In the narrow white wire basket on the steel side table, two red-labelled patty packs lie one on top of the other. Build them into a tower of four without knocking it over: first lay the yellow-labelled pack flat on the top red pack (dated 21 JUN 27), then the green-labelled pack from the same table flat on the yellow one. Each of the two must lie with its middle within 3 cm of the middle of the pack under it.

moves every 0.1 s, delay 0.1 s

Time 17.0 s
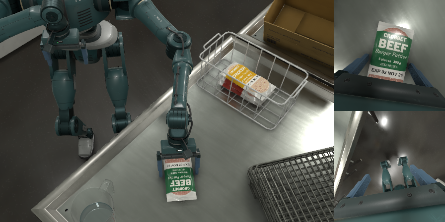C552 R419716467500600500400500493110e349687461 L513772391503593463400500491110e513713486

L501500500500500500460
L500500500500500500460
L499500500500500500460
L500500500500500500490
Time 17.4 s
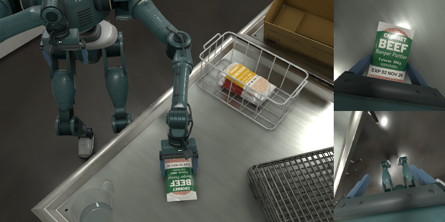C552 R419716467500600500400500493110e349687461 L513772391503593463400500491094e513713486

L500500500500500500490
L500499501500500500490
L504493506500499500500
L510484513500497500500
L516474521500495500500
L520468527500494500500
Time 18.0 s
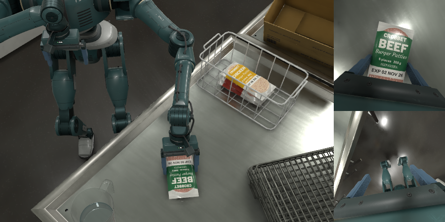C552 R419716467500600500400500493110e349687461 L515769393504593463401500489094e517712489

L522464530500494500500
L524463532500493500500
L524462533500493501500e523484530
L523463533500493501500e519484529
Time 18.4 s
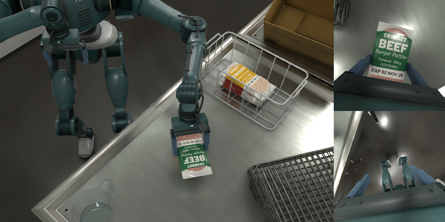C552 R419716467500600500400500493110e349687461 L524755406508593463402500480094e528706501

L523464533500493500500
L524465533500492500500
L526467534500492500500
L527469536500492500500
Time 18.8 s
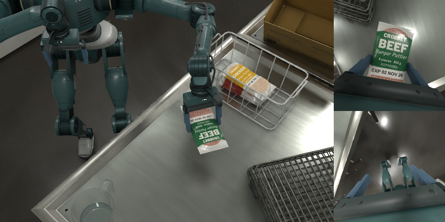C552 R419716467500600500400500493110e349687461 L534740420512593464405500469094e536701514

L528472538500492501500
L529475540500492501500
L530478541501492500500
L530481541501491500500
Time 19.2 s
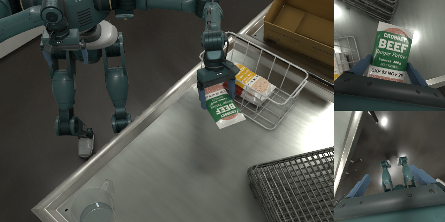C552 R419716467500600500400500493110e349687461 L546728436515593465409499458094e540699527

L531485542500491500500
L531489543500491500500
L532491544500491500500
L531493543500491500500
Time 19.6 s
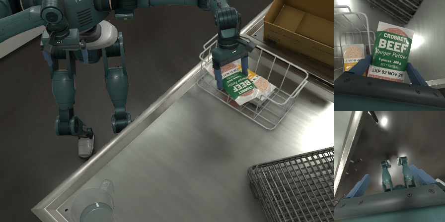C552 R419716467500600500400500493110e349687461 L560722454520593468415500447094e542700541

L531499543500491500500
L531506542500491500500
L528518539500491500500
Re499500500 L524529533500492500500e495509530
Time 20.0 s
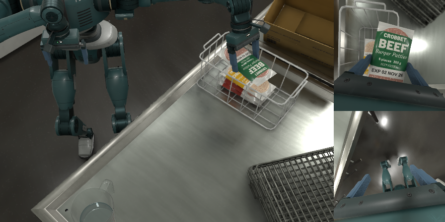C552 R419716467500600500400500493110e349687461 L573721473524593471423500436094e542702555

L516538522501494500500
L510540513500496500500
L504535507500497500500
L501524503
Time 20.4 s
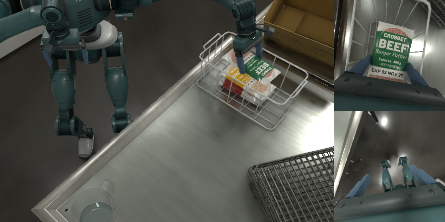C552 R419716467500600500400500493110e349687461 L581737483526593474430500429094e540705566

L500512501
hold
hold
hold
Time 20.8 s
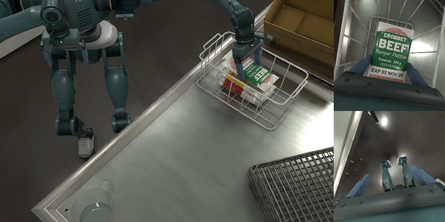C552 R419716467500600500400500493110e349687462 L582744484527593474431500428094e540705568

hold
hold
L500498499
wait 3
L500507500
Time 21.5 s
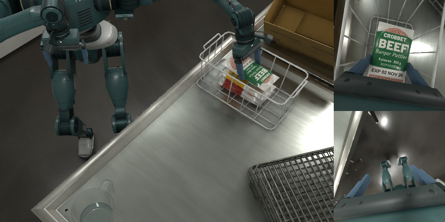C552 R419716467500600500400500493110e349687461 L582743484527593474431500428094e540705568

L500516500
L500518501
L500514501
L500507500
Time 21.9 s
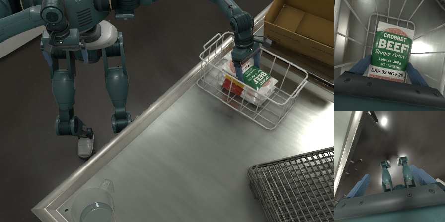C552 R419716467500600500400500493110e349687461 L582749484527593474431500428094e540705568

hold
L500500500500500500500
hold
L500501500500500500516
hold
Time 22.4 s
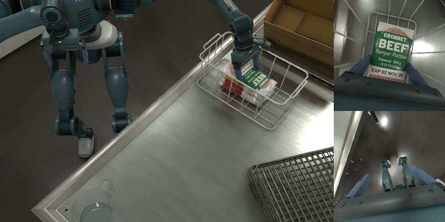C552 R419716467500600500400500493110e349687461 L582751484527593474431500428094e540705568

hold
hold
L499499501
L497492502
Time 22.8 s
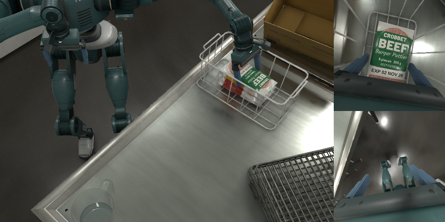C552 R419716467500600500400500493110e349687461 L582751484527593474431500428110e540705568

L495483505501499501500
L492474508502499502500
L489467509502499503500e500503499
L486461511503498503500e501503497
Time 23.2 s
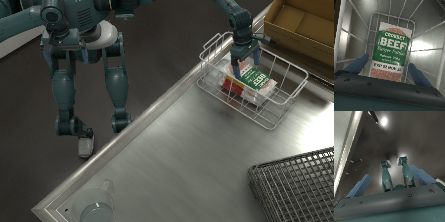C552 R419716467500600500400500493110e349687461 L580744486526593475431500427110e539705569

L485459512503498503500e501502496
L485462513503498503500
L486466513503499504500
L488474510503499503500
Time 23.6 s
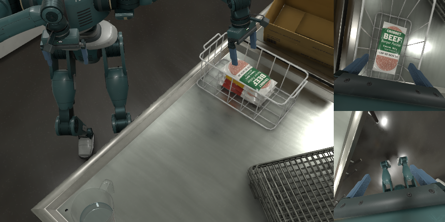C552 R419716467500600500400500493110e349687461 L574727491523595480433500425110e540705568

L491482507502499502500
L495491504
L499497501501500501500
hold
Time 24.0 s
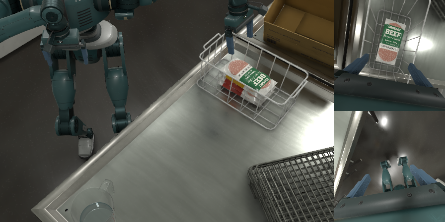C552 R419716467500600500400500493110e349687461 L570719494520596482434500425110e540705566

hold
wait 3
L500501501
hold
hold
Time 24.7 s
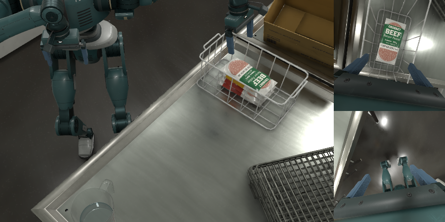C552 R419716467500600500400500493110e349687461 L570719494520597483434500425110e540705566

hold
hold
hold
hold
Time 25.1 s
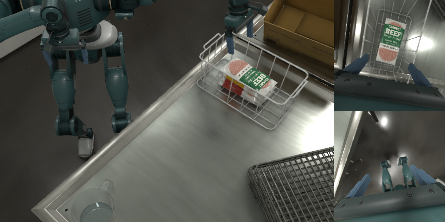C552 R419716467500600500400500493110e349687461 L570719494519597483434500425110e540705566

hold
hold
hold
hold
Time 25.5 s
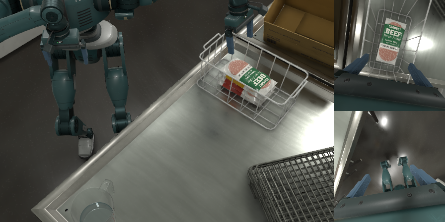C552 R419716467500600500400500493110e349687461 L570719494519597483434500425110e540705566

done
